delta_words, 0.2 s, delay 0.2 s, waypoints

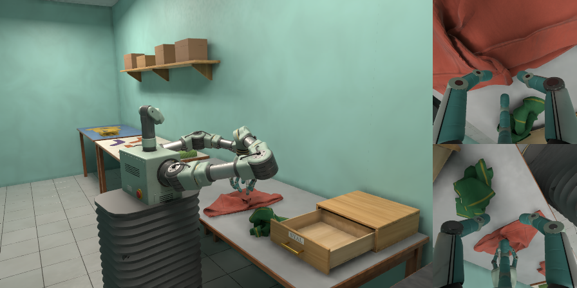R 110 481 1421, 0 99 14, -78 -9 61, 59, tips 0 -38 146, 32 19 147, -32 19 147. L 149 592 1649, 3 100 0, 83 -3 55, 50, tips 0 33 147, 29 -17 147, -29 -17 147. Base. Camera 691, 0 20 98, 100 3 0

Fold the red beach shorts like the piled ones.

R tipaway 0 open 1t500500500i500501500m499501500 L right 6 down 36 near 10 tipaway 0 close 7t500497499i495502499m503502499 B500500500
